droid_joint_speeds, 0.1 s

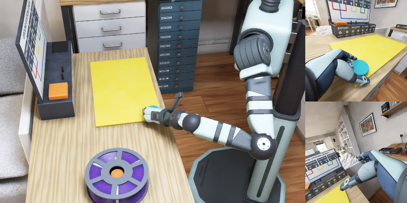R joints 142 83 35 140 1 32 -14, 492 -183 289, 52 81 -27, 86 -47 21, 81, tips 13 -10 103, 18 89 104, 3 90 105, -11 90 102. L joints 145 133 30 124 45 4 -64, 389 280 26, 20 -76 -62, -97 -25 0, 44, tips 13 0 105, 13 -77 107, 5 -37 63, -8 -34 56. Torso joints 738. Base. Camera 74 1264 974, 23 -72 -66, -95 -32 1

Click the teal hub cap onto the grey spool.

[0.00, 0.00, 0.00, 0.00, 0.00, 0.00, 0.00, 0.00, 0.000, 0.000, 0.000, 0.000, 0.000, 0.000, 0.000, 0.000, 0.000, 0.000, 0.000, 0.000, 0.00, 0.00, 0.00, 0.00, 0.00, 0.00, 0.00, 0.46, 0.000, 0.000, 0.000, 0.002, -0.012, 0.003, 0.000, 0.000, 0.000, 0.000, 0.000, -0.013, 0.000, 0.000, 0.000, 0.00]
